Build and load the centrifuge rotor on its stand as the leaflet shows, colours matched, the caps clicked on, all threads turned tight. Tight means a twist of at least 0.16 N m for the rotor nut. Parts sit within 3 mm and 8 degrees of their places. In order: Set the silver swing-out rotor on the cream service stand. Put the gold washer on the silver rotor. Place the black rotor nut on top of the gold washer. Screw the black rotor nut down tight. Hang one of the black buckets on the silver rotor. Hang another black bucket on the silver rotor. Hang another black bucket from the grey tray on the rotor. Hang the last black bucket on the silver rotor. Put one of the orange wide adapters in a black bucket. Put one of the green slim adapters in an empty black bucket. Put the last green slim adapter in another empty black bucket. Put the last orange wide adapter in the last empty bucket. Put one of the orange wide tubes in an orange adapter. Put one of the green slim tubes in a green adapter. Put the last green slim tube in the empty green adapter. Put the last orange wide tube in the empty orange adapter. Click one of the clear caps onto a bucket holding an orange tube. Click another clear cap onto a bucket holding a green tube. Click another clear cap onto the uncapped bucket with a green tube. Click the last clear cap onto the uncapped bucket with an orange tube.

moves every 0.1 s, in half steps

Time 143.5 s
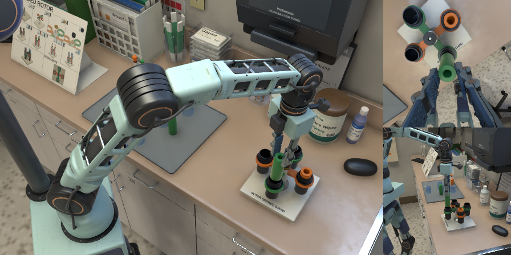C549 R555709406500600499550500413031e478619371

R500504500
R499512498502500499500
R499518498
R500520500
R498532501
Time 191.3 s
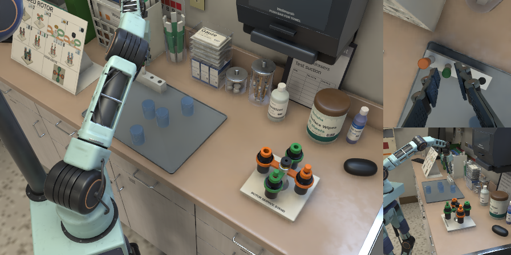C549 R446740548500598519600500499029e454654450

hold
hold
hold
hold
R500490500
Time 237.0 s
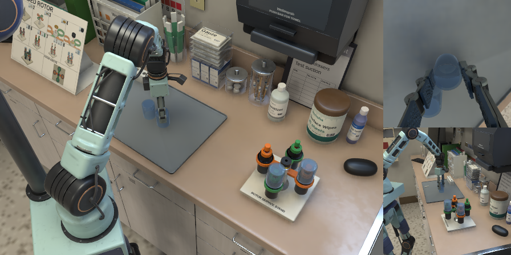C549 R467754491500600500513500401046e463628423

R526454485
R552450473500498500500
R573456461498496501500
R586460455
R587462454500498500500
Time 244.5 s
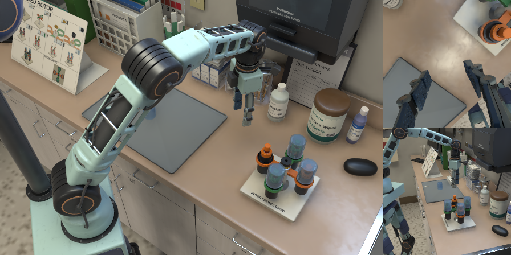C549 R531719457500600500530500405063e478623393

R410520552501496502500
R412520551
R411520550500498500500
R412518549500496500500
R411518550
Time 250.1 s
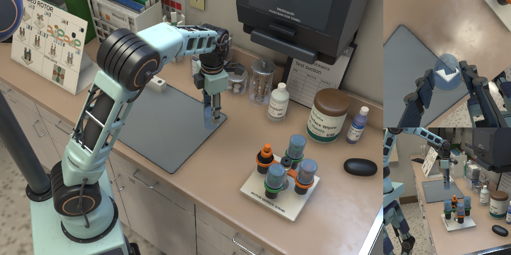C549 R512722458500600500538500408047e468616392

R581464441
R582464439
R583466438
R581468441
R581466441
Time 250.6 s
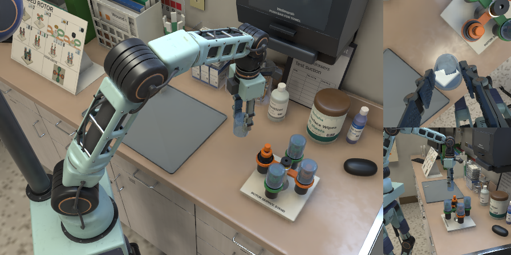C549 R535712442500600500538500408047e472617385

R578472444
R569482449
R556500461
R532518476
R513520491
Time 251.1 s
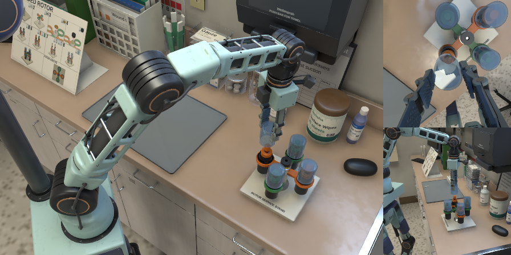C549 R551710430500600500538500408047e480621382

R503510498500500500500
hold
hold
hold
R498510501
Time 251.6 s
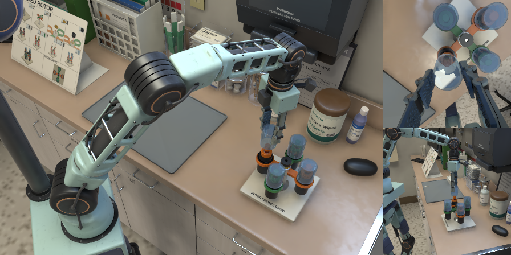C549 R551711429500600500538500408047e480622382

R499524503
R499538503
R498542501
R500538500e511508495
R500530500e511508495
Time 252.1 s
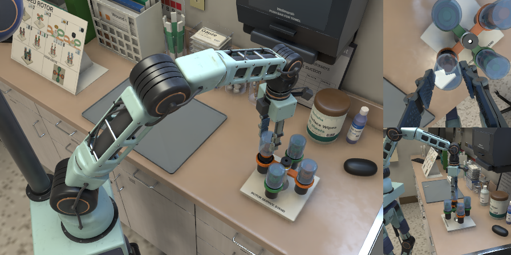C549 R551720430500600500538500408047e483624382

R500524500
R500520500
R499520498
R499522498
R500520500
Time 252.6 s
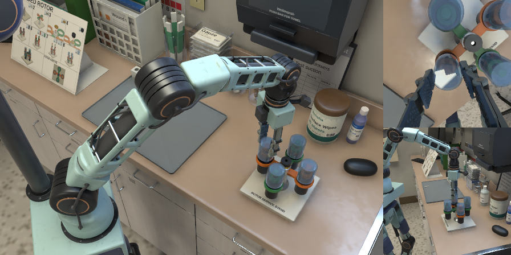C549 R551727429500600500538500408047e484625382

R501516502
R500516500
R502518499
R502520499500500500500
R502522499
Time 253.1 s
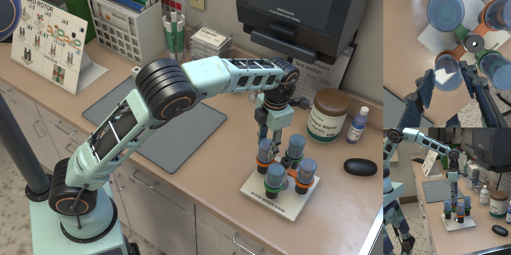C549 R551728429500600500538500408047e485626382

hold
hold
R502512499
R502504499
R502500499
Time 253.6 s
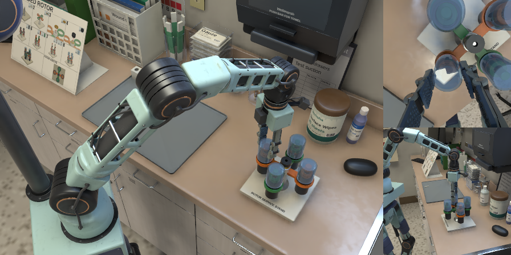C549 R551728430500600500538500408047e485626383

R502496499
hold
hold
hold
R500498500499500498527
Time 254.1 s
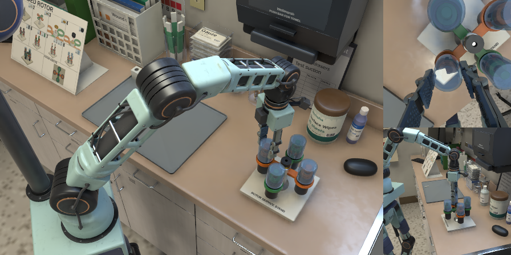C549 R551728429500600500538500408048e485626382

R500498500500500500500
hold
hold
hold
R500488500
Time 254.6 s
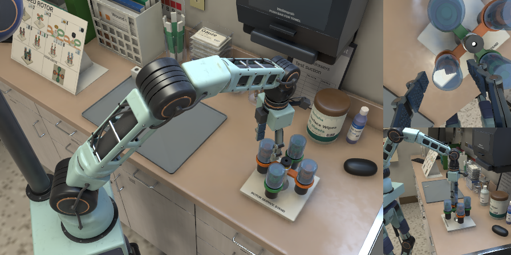C549 R551728429500600500538500408074e485626382

R500466500
R489442495
R473428489
R459428482
R450438475
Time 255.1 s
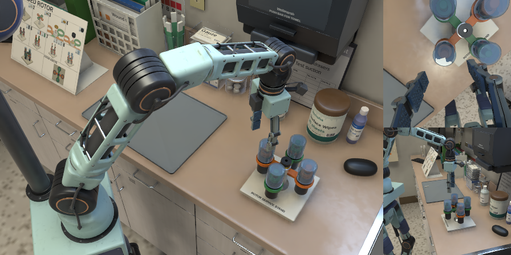C549 R546713427500600500538500408074e476619380

R451456477498500501500
R462470482
R477486491
hold
hold
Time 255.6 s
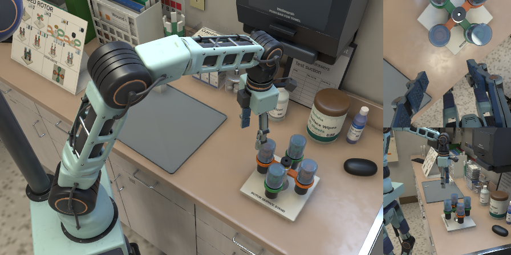C549 R537705423500600500538500408074e466613378

hold
hold
hold
hold
hold
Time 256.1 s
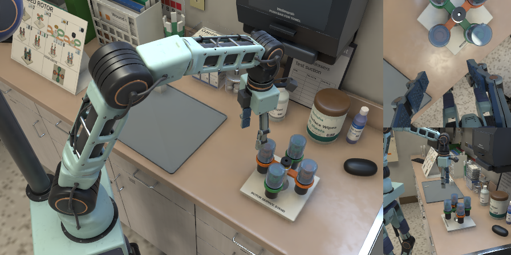C549 R538705423500600500538500408074e466613378

hold
hold
hold
hold
hold
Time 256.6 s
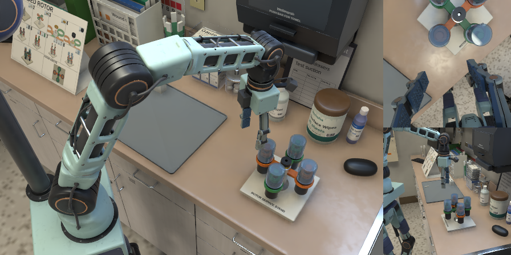C549 R538705423500600500538500408075e466613378

done
